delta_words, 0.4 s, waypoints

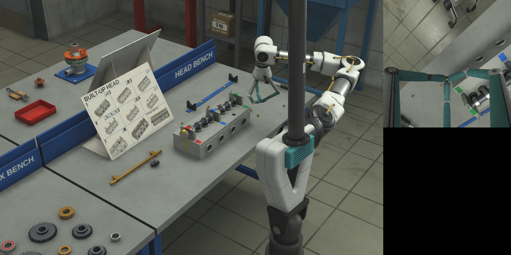R 290 1256 2106, 0 100 0, -94 0 35, 6, tips 0 -9 167, 8 4 167, -8 4 167. Base. Camera 1388, -1 54 84, 100 2 0

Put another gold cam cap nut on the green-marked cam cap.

R left 7 up 8 away 9 ccw 13 close 6t500505497i493496496m507497496
